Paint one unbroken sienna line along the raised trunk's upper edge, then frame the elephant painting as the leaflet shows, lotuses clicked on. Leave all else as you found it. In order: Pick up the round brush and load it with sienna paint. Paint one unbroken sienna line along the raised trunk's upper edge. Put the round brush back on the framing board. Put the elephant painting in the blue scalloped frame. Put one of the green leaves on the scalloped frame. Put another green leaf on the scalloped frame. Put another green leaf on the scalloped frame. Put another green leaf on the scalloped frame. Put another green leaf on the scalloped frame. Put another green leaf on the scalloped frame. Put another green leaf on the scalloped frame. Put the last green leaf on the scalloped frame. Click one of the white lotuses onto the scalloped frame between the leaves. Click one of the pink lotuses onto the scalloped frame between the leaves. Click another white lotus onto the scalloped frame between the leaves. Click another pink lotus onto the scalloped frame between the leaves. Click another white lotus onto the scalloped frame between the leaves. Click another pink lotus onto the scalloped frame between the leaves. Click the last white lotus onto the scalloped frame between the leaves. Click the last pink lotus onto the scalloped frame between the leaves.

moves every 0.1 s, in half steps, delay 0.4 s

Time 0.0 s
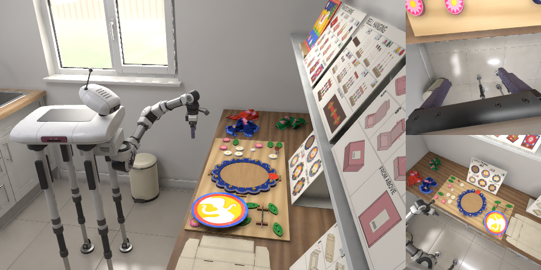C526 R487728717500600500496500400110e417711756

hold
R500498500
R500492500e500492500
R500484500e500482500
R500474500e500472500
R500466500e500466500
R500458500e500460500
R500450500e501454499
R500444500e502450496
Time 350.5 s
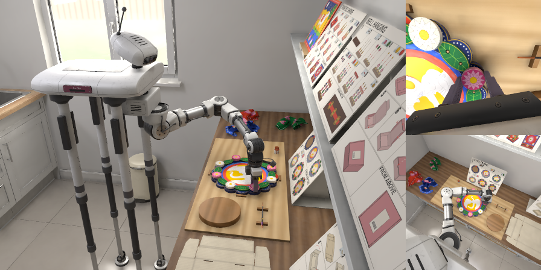C526 R562749601501600500507500400048e524670681

R500498500e500490497
R500496500
hold
hold
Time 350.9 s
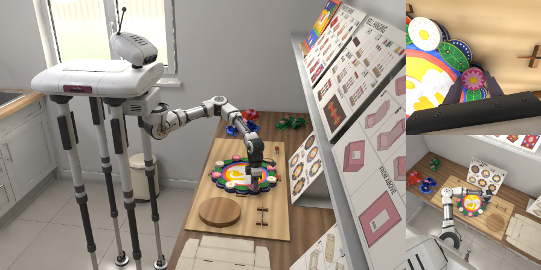C526 R562749601501600500507500400048e524670681

hold
hold
hold
hold
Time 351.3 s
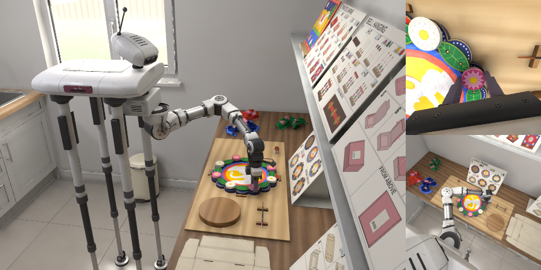C526 R562749601500600500507500400048e524669681

hold
hold
hold
hold
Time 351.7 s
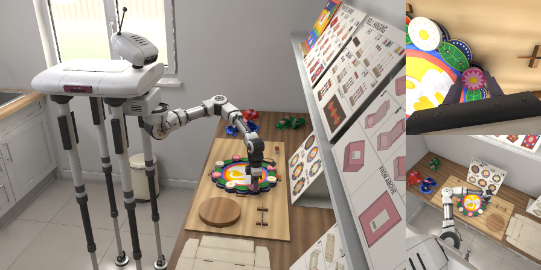C526 R562749601500600500507500400048e524669681

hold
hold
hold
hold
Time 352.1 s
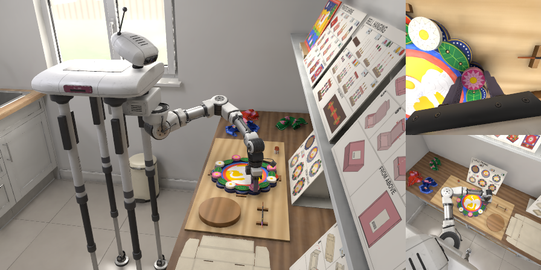C526 R562749601500600500507500400048e524669681

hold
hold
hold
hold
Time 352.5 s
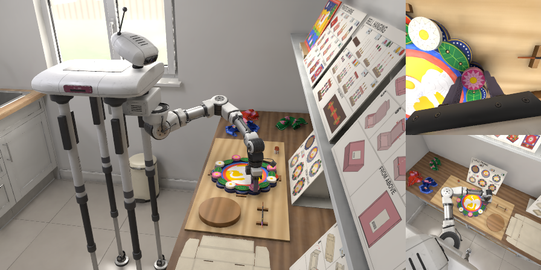C526 R562749601500600500507500400048e524669681

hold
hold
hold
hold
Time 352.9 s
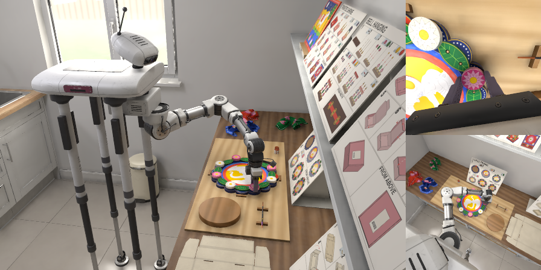C526 R562749601500600500507500400048e524669681

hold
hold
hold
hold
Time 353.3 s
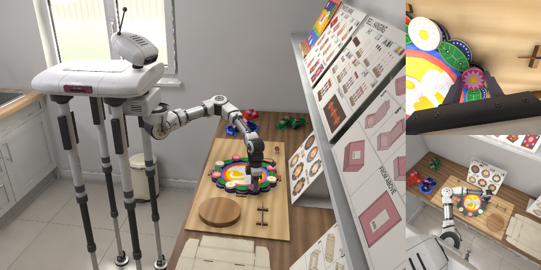C526 R562749601500600500507500400048e524669681

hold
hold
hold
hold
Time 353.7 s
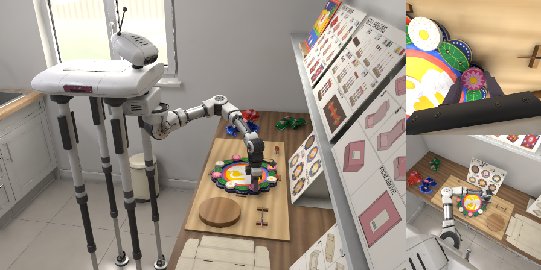C526 R562749601500600500507500400048e524669681

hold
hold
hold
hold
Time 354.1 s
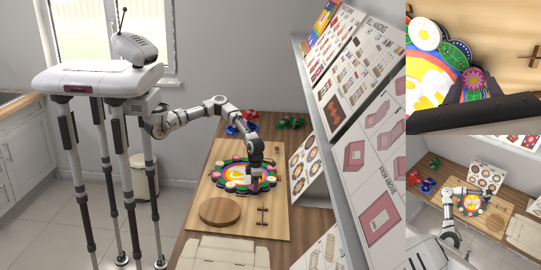C526 R562749601500600500507500400048e524669681

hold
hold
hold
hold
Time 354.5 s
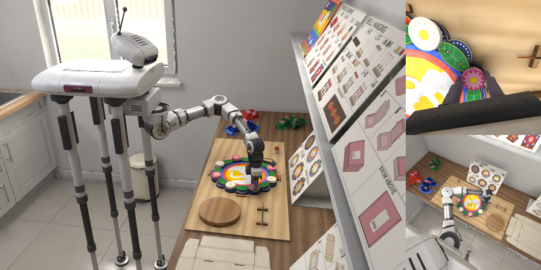C526 R562749601500600500507500400048e524669681

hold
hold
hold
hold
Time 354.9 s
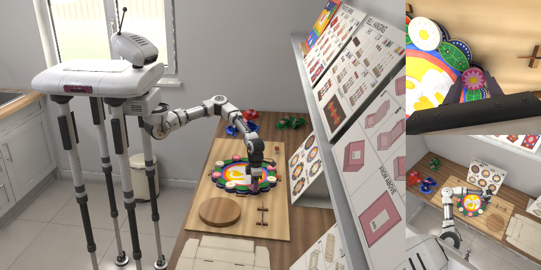C526 R562749601500600500507500400048e524669681

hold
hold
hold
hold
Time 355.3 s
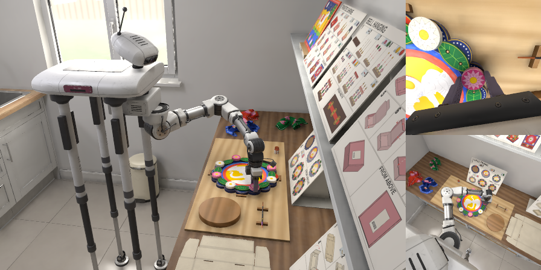C526 R562749601500600500507500400048e524669681

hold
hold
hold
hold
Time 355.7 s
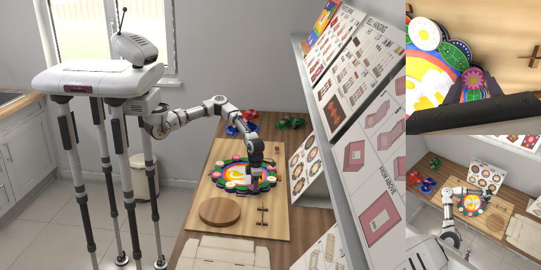C526 R562749601500600500507500400048e524669681

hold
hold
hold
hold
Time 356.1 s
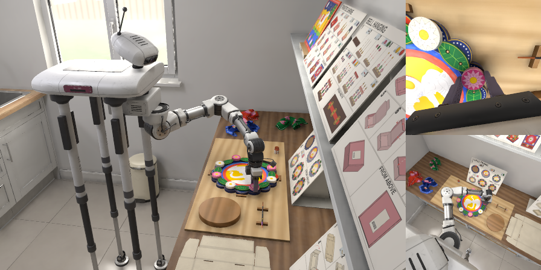C526 R562749601500600500507500400048e524669681

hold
R500500500
hold
hold
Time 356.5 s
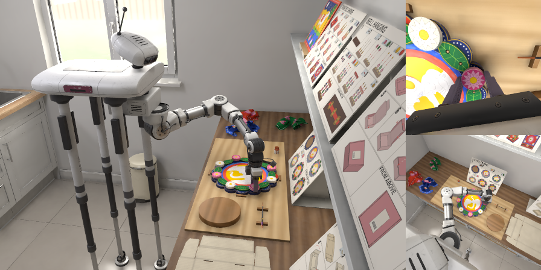C526 R562749601500600500507500400048e524669681

hold
R500500500500500500511
hold
hold
